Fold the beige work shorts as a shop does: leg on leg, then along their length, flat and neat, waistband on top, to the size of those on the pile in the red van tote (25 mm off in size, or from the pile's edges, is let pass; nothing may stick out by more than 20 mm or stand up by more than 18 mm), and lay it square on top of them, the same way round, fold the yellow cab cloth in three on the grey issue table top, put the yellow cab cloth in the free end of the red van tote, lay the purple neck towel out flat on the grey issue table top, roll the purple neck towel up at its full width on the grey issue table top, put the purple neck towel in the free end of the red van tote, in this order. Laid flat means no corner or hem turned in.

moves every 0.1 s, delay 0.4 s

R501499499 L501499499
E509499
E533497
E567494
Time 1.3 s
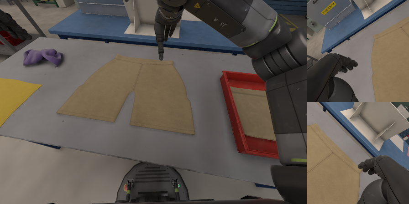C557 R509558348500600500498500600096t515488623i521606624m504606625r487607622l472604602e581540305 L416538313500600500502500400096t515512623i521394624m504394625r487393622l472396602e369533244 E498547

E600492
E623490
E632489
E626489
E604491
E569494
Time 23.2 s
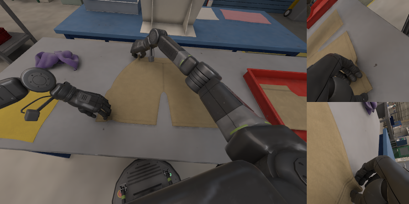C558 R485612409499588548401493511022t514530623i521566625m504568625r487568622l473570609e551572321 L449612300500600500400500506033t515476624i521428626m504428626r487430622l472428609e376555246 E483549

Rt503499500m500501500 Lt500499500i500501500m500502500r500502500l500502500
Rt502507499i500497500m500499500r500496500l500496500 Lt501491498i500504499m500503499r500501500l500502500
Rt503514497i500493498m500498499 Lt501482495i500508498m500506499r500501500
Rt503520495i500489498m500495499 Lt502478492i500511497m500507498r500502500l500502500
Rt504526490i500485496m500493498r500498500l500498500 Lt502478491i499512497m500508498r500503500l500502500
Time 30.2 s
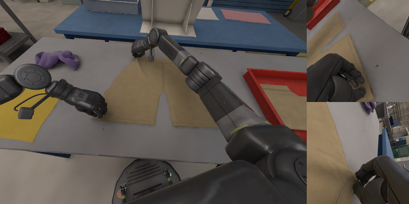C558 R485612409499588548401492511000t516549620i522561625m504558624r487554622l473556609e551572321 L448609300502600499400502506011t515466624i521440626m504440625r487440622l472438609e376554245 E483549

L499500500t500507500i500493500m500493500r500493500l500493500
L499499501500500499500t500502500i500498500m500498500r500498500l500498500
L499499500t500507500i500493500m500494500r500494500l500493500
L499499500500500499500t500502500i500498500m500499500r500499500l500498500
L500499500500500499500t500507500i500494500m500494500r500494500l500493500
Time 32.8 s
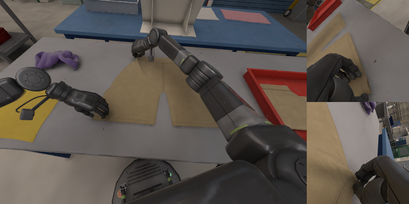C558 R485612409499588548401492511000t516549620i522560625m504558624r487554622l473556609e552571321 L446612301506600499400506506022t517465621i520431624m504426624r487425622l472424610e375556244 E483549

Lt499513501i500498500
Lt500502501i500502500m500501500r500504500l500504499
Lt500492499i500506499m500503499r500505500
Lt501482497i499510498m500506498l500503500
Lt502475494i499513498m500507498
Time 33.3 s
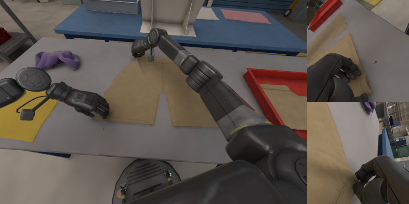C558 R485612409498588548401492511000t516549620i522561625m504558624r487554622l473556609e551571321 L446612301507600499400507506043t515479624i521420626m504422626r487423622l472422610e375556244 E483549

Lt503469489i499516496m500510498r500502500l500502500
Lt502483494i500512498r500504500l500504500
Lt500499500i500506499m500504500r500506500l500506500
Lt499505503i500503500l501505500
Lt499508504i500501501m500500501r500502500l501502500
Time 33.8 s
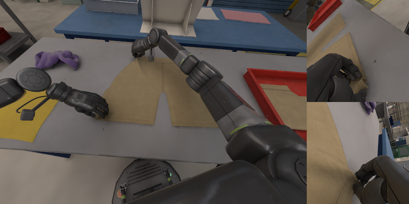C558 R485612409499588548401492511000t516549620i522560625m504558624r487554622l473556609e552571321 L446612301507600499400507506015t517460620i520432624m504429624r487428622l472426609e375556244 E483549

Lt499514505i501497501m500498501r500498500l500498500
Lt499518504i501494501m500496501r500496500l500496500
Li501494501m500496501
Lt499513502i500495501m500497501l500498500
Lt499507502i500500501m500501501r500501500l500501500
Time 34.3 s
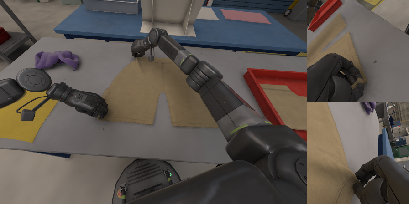C558 R485612409499588548401492511000t516549620i522560625m504558624r487554622l473556609e552571321 L446612301507600499400507506010t516459621i520436624m504434624r487434622l473432609e375557244 E483549

Lt500499501i500501500m500501500r500504500l500505500
Lt500492499i500504499m500502499
Lt501487497i500507498m500503499r500504500
Lt501487496i500507498m500504499
Lt501486495i500508498m500505499l500501500
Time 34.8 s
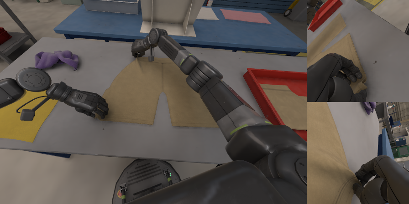C558 R485612409499588548401492511000t516549620i522560625m504558624r487554622l473556609e552571321 L446612301507600499400507506025t516471623i521431625m504431625r487431622l472429609e375556244 E483549

Lt500492497r500502500l500502500
Lt501488495i499509498m500505499
Li499509498r500502500l500502500
Lt502483492i499513496m500507498l500502500
Lt502483492i500514496r500502500l500502500
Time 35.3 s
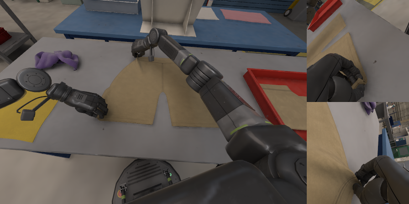C558 R485612409499588548401492511000t516549620i522560625m504558624r487554622l473556609e552571321 L446612301507600499400507506005t517456620i521437624m504435624r487436622l472433609e375557244 E483549

Lt502482491i500515495m501507498r500502500l500502500
Lt502481490i500516495m501507498r500503500l500502500
Lt502480489l500502500
Li499517494m500507498r500502500l500502500
Lm500508498r500502500l500502500
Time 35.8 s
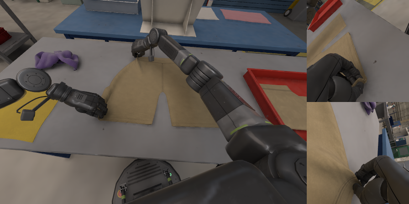C558 R485612409499588548401492511000t516549620i522560625m504558624r487554622l473556609e552571321 L446612301507600499400507506000t517453619i521438624m504439623r487439622l472437609e375557244 E483549

Lt502479489
Li500518494l500501500
Lm501508497r501501499l500501500
Lt503478488i500519493r501502499l500502500
R502503499 L500501499m500509497
R502500499 L501495499
R502495499500500500500 L502487499500500501500m500509496
R503487499500500501500 L505475499500500502500t502477488i499519493m501509496r500502500l500501500
R504479499 L507466498
R505475498500500502500t502515493i497484494m500493498l500499500 L511462497500500502500i500520492
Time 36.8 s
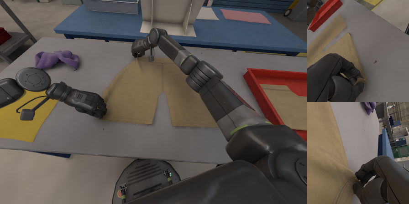C558 R485612409499588548401492511000t516549620i522560625m504558624r487554622l473556609e552571321 L446612301507600499400507506000t517453620i521439625m504440625r488443621l472442609e375556244 E483549

R506477498t501508497i498488496m500495498 L512463498500500502500t503477487m501510496e504481508
R508479498500499502500t501504499i498490497m500496499 L515464499500500502500l500501500
R510480499i499489497r500499500 L518466499500500502500r500501500
R513481499500500502500t501505498 L521467498500500502500
R513481499m501496498 L523468498501500502500
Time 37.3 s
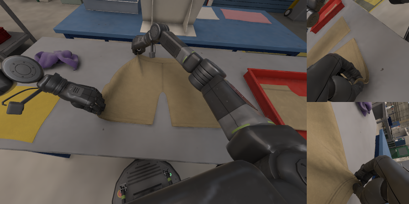C558 R486604408497588547401491511000t515549620i522561626m504558625r487554622l473556609e555569321 L449599300505600499400505506000t518451620i522439626m504440625r488445622l472443609e376550245 E483549

R515482498500500502500i499489496 L525470497500500502500
R516483498t501507498 L526472497500500502500e513481517
R516484498501499502500 L528474498500500502500e515479518
R517485498 L529475498
R518486498500500502500l500499500 L531477497500500501500
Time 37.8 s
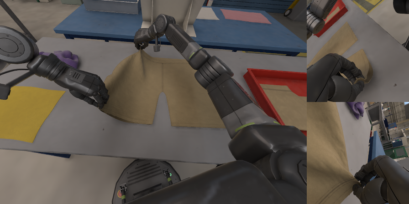C558 R491596408495588548401488510000t515547621i521560626m504558625r487553622l473555609e561567322 L458583300501600500400501506000t519451620i523439626m504440625r488445622l472444609e380542252 E483549

R518487498m500495498 L532478497500500502500
R518488498500500501500 L533480497
R519489498500499501500 L534481498501500502500e523482519
R520490498500499502500 L534483497e524481517
R520490498 L535485497500500501500e526482518
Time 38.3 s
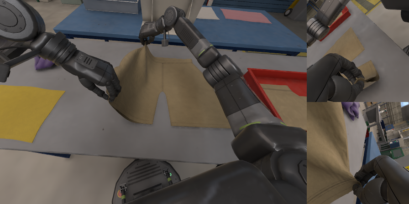C558 R499588407492587548402485510000t515548621i522560626m504558625r487553622l473555609e568566321 L471571299498600500400498506000t519451620i523439626m504440625r488445622l472444609e388532260 E483549

R520491498500500501500 L535486497500500501500e528483517
R520493498500500501500 L535488497500500501500
R520493498 L535489497501500501500
R520494497500500502500 L536491497500500501500
R521495497 L537493496500500502500
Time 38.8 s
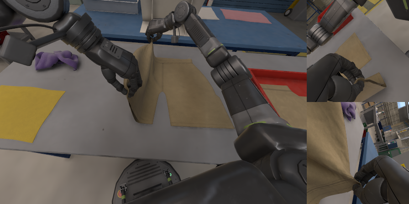C558 R508584407489587548402483509000t515548621i522560626m504558625r487553622l473554609e575565320 L488564298495600500400495506000t519451620i523439626m504440625r488445622l472444609e399524269 E483549

R521495498 L537494496e533486512
R520496498500500501500 L537495496501500501500
R520497497 L537495497501500501500
R521498497500499501500 L537497497
R521498498501499502500e514499495 L537498497500500501500
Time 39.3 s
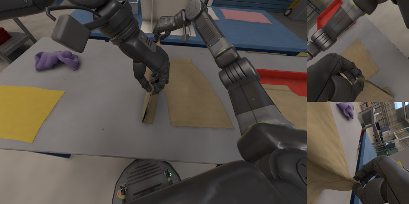C558 R518582406487587548402481509000t515547621i522560626m504558625r487553622l473554609e581566318 L505559297492600500401492506000t519451620i523439626m504440625r488445622l472444609e415517276 E483549

R521499498 L536500496500500502500
R520500498500500501500 L535501496e537493505
R516500497 L530502496
R512500498500500501500 L521502497501500500500
R505499498 L511501498
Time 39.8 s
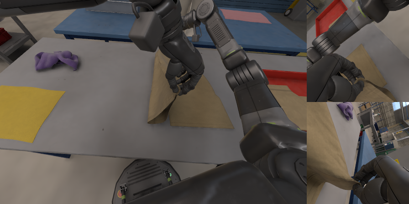C558 R528581406485586548403479508000t515547621i522560626m504558625r487553622l473554609e588566315 L523558296490599500401490506000t519451620i523439626m504440625r488445622l472444609e431514280 E483549

hold
hold
hold
hold
hold
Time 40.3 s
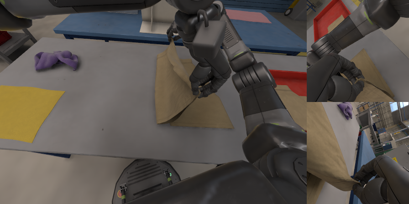C558 R534582405484586548403477508000t515547621i522560626m504558625r487553622l473554609e590567314 L534559296488599501401488506000t519451620i523439626m504440625r488445622l472444609e440512281 E483549

hold
R499498498 L498498498
R498498498
hold
hold
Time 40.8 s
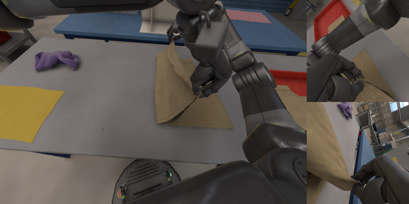C558 R534582405484586548403477508000t515547621i522560626m504558625r487553622l473554609e590567314 L534559296488599501401488506000t519451620i523439626m504440625r488445622l472444609e440512281 E483549

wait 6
L499499498
R498498499 L498499498 B500499500
R497498499 L497499499 B499498500
R495499499 L496499499 B499496500
R495499499 L495499499 B498495500
R494499499 L493499499 B498495500
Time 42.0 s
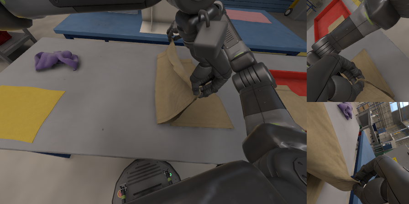C558 R534582405484586548403477508000t515547621i522560626m504558625r487553622l473554609e590567314 L534559295488599501401488506000t519451620i523439626m504440625r488445622l472444609e440512281 E483549

R493498499 L492499499 B498494500
R490497498 L490498498 B498493500
R489498499 L490499499 B497492500
R490499499 L490499499 B497492500
R489498499 L489499499 B497491500
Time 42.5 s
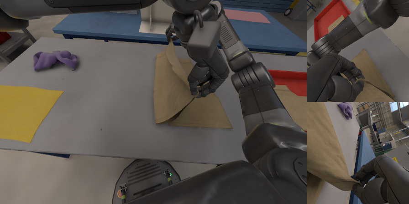C558 R532582405484586548403477508000t515547621i522560626m504558625r487553622l473554609e589567314 L532559296488599501401488506000t519451620i523439626m504440625r488445622l472444609e438512281 E483549

R487498499 L487498499 B496490500
R486499499 L486499499e491498497 B496489500
R486499499 L486498499e488500497 B496488500
R486498499 L486499499e489500497 B496488500
R485499500 L484499500 B495487500
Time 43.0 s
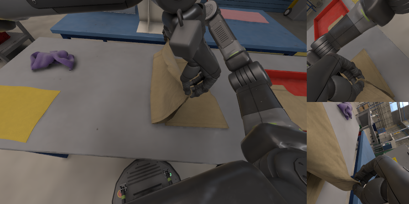C558 R527581405484586549403477508000t515547621i522560626m504558625r487553622l473554609e587567315 L527559296488599501401488506000t519451620i523439626m504440625r488445622l472444609e434513280 E483549

R483498499 L483499499 B495486500
R482498499 L482498499 B495486501
R483498499 L483499499500500501500 B495486500
R481499500 L482499500 B494485500
R481498500 L481499499 B494484500
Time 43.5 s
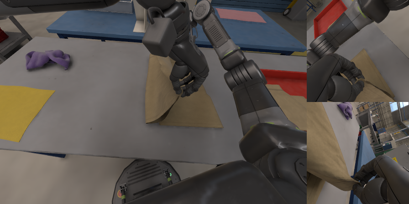C558 R520582406484586548403477508000t515547621i522560626m504558625r487553622l473554609e584566317 L520559296489599501401489506000t519451620i523439626m504440625r488445622l472444609e428513279 E483549

R481498499 L482499499 B494484500
R481498499 L481498499 B495484500
R480499499 L480499499e485502494 B494484500
R479498500 L479499500e484502493 B494483500
R480498499 L480499500e484503493 B494483500
